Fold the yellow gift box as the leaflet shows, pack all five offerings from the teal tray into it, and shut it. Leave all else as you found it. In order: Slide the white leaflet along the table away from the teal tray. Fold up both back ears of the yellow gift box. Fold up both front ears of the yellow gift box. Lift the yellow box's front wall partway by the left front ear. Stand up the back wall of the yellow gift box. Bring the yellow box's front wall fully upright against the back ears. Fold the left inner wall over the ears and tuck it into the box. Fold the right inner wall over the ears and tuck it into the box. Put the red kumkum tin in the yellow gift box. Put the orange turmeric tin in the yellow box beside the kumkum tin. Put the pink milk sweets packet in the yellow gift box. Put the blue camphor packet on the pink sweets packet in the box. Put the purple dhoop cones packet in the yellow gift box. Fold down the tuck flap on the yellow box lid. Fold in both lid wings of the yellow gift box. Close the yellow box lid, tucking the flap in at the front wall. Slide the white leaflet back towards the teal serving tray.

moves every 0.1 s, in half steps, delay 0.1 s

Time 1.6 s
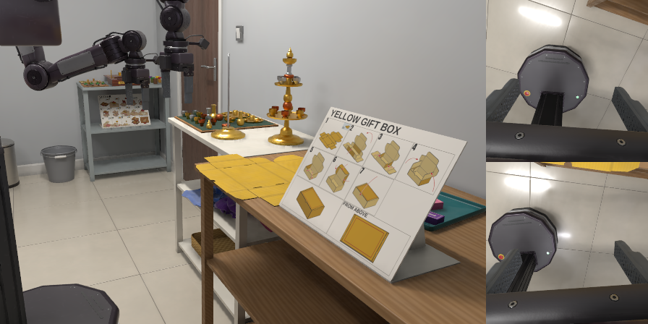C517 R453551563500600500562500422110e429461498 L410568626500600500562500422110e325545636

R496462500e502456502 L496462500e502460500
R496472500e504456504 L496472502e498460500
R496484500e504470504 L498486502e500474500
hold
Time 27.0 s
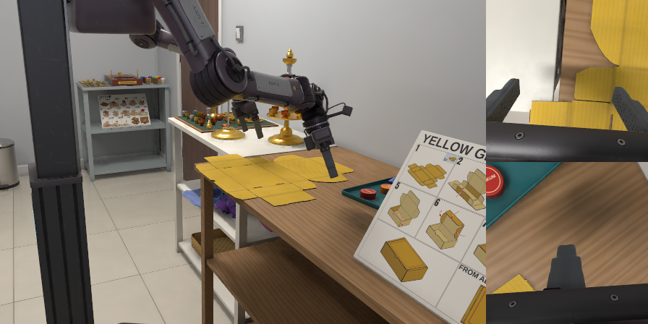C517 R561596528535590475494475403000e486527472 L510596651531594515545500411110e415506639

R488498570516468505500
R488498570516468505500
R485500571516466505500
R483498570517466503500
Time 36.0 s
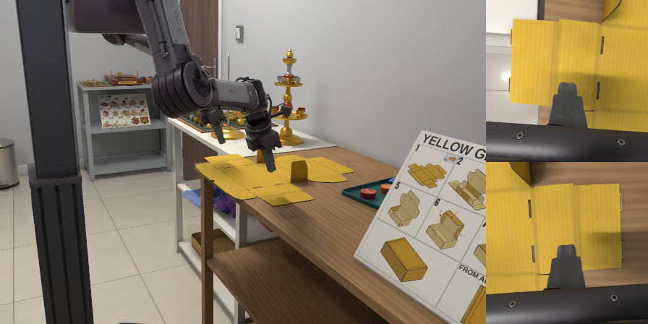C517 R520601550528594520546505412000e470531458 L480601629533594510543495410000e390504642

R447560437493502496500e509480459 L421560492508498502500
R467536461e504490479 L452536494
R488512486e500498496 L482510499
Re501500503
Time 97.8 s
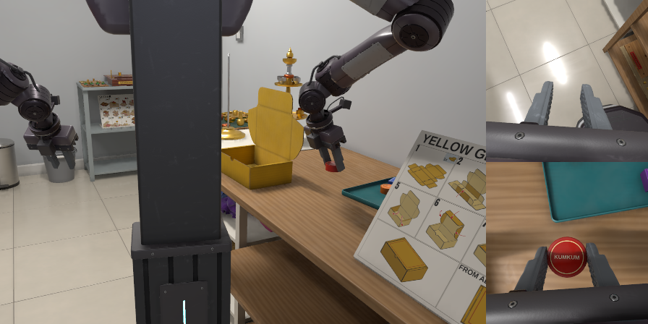C517 R562593543537590521548500412044e584498468 L383592529503585553600500495032e339487446

R405498538e441582522
R407498538e438574531
R410500541
R418500548
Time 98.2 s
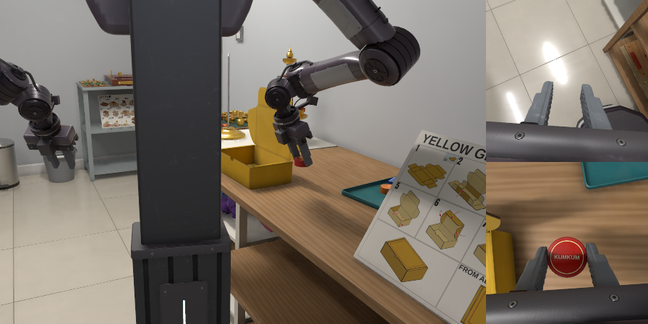C517 R541593551537590521548500412044e571515472 L383592529502585553600500495032e339487446

R434500557
R452500569
R470502583
R484502593
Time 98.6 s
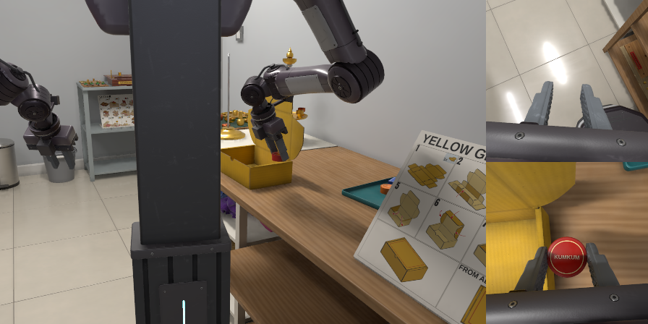C517 R528593565537590520548500412044e559526484 L383592529503585553600500495032e339487446

R493500598
R495500592
R497498558
hold
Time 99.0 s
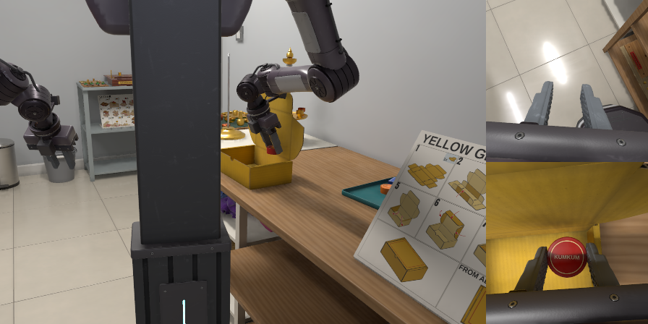C517 R525594586537591520548500412044e550528500 L383592529503585553600500495032e339487446

hold
hold
hold
hold
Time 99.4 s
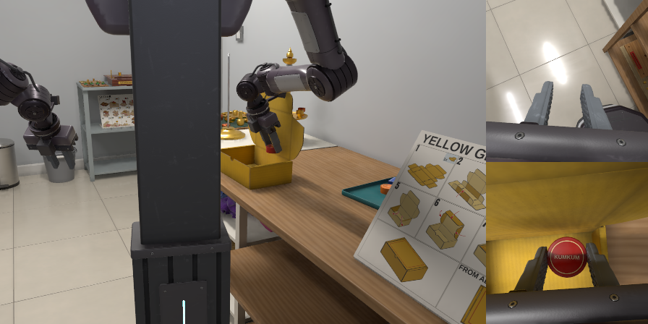C517 R525593586537590521548500412044e550528502 L383592528503585553600500495032e339486446

R502500501
R502502501
R502500499
hold
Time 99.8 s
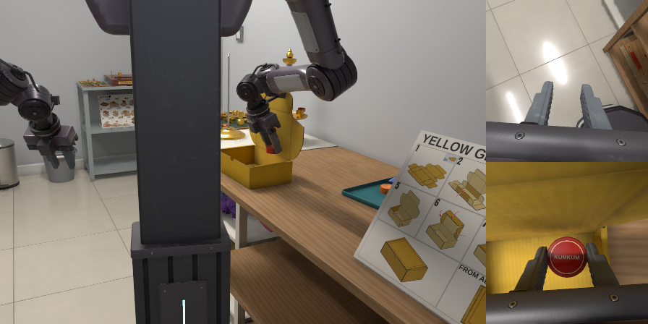C517 R526594587537590521548500412044e550527502 L383592529503585553600500495032e339487446

hold
hold
R501540498e508488523
R502578499e510482536
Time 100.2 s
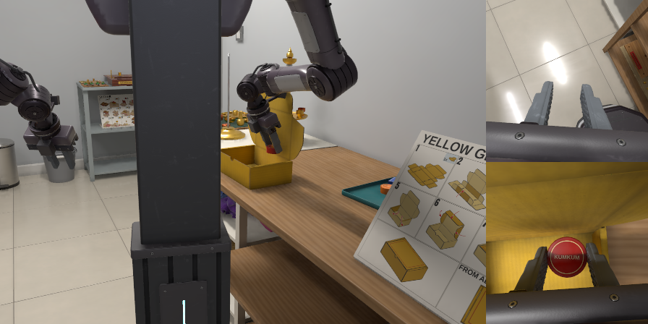C517 R525595587537591521548500412044e550527502 L383592529503585553600500495032e339487446

R504586499e504486535
R502576499e494492527
R503556497
R501534498499498502510
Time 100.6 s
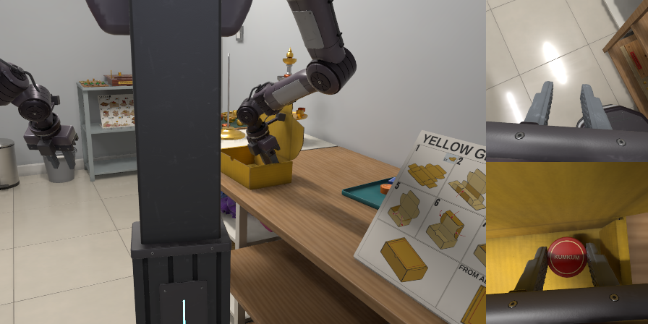C517 R526613587538590520548500412044e551524509 L383592529503585553600500495032e339487446

R499514498
hold
R501500498
hold
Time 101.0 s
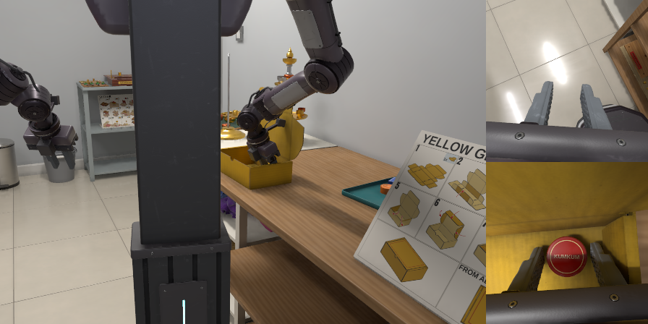C517 R526616587537591520549500413054e550524510 L383592529503585553600500495032e339487446

hold
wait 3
R501498496
hold
R501498498
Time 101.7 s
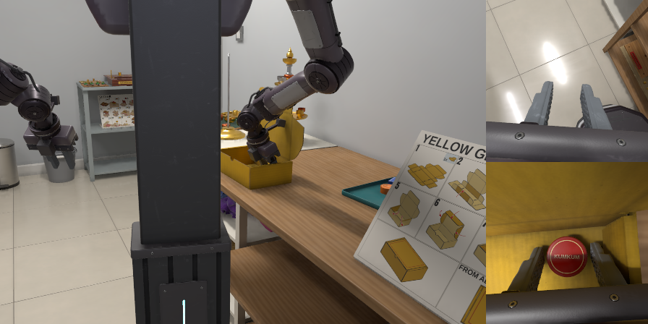C517 R526616587537591520549500413054e550524510 L383592529503585553600500495032e339487446

hold
hold
R501454498
R499410496500500500509
R504400489
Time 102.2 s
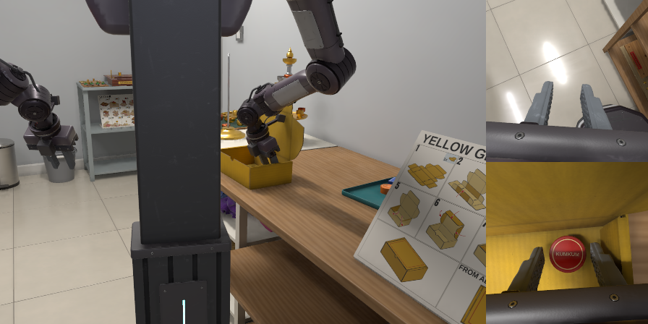C517 R525609587537591520549500413054e551525509 L383592529503585553600500495032e339487446

R510412476
R519444445
R526476414
R531492399
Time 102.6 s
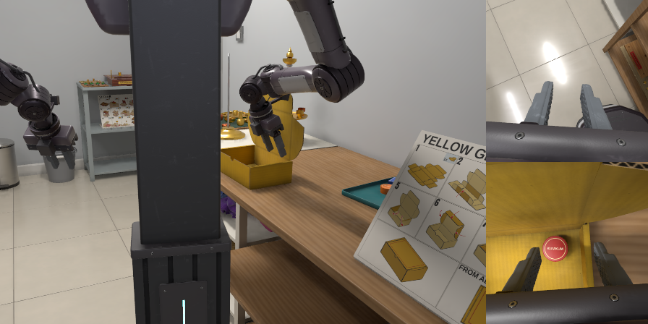C517 R528594578536591520549500413063e553527497 L383592529503585553600500495032e339487446

R532496395
R534496397e553466435
R537498407e556456446
R550500427e557450457
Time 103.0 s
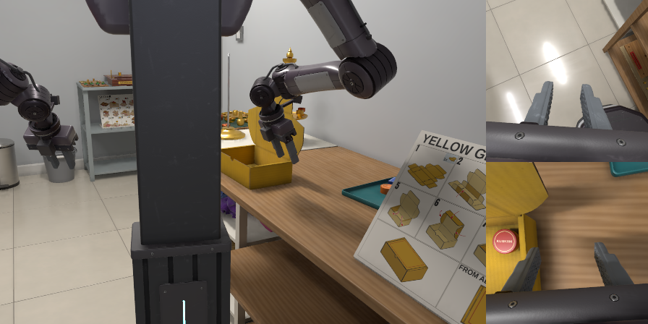C517 R535593556537591521549500413063e563522479 L383592529503585553600500495032e339487446

R562504448500502500500e554448468
R579506474
R594508495
R602508508
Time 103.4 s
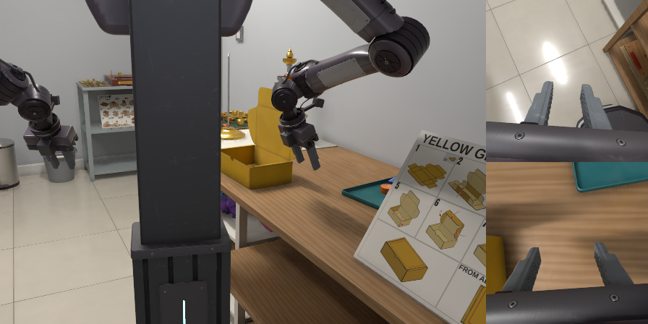C517 R550594547537591521548500412063e576511472 L383592529503585553600500495032e339487446

R605508511e536450507
R607508512e534450512
R607508514e528458511
R605508513e520466510
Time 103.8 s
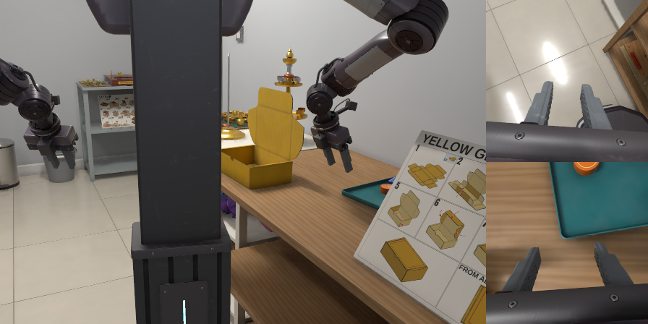C517 R573596550537591520548500412063e583500473 L383592529503585553600500495032e339487446

R603508513e515472511
R603508513e511478512
R597506511e509484513
R561502506
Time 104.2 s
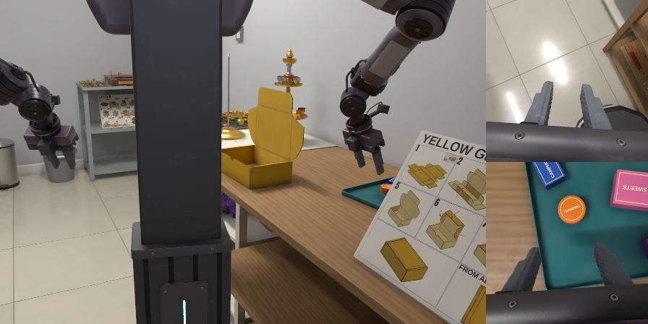C517 R596598553537591520548500412063e587493475 L383592529502585553600500495032e339487446

hold
hold
hold
hold
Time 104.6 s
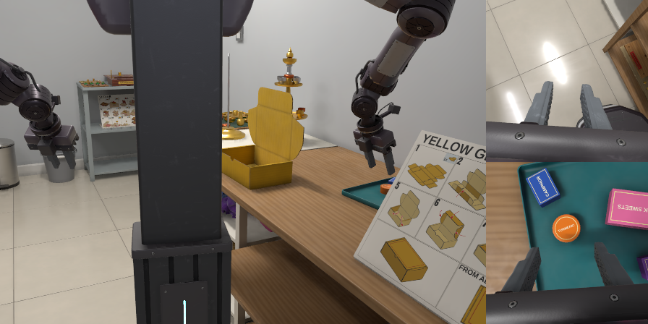C517 R601598554537591520548500412063e588492476 L383592529502585553600500495032e339487446

hold
hold
R499500498
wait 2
R499498498
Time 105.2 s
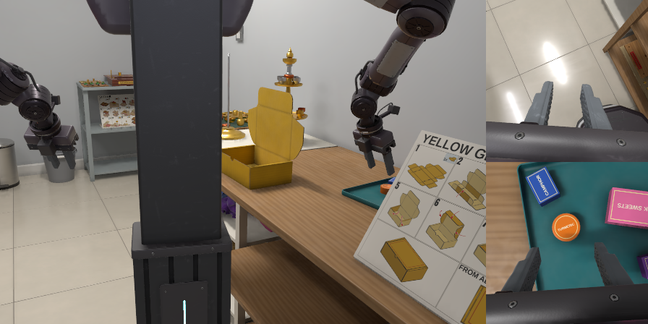C517 R601599554537591520548500412063e588492476 L383592529502585553600500495032e339487446

hold
R506512502
R520536510
R527550515
R527550515
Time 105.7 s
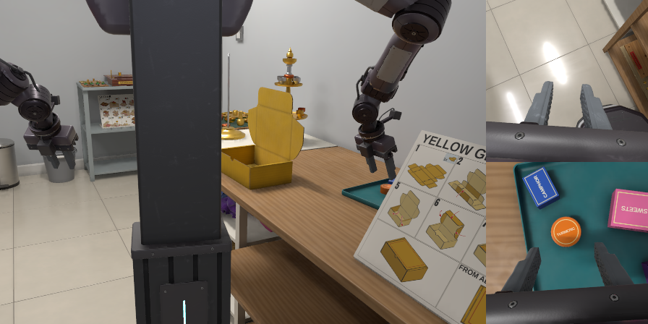C517 R604604556537591520548500412063e586495478 L383592529502585553600500495032e339487446

R522540511
R517528507
R511522504
R511522504
